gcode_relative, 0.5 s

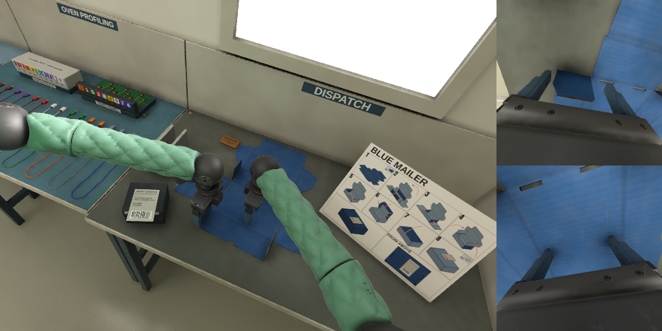R 818 -29 15, 0 0 -100, -99 -11 0, 104. L 700 87 41, 0 0 -100, 99 11 0, 100. Base. Camera 321 -195 808, 61 27 -74, 53 -84 13

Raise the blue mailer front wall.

T1 G91 G1 X-0.8 Y-0.1 Z-8.0
T2 G91 G1 X18.0 Y1.2 Z26.6
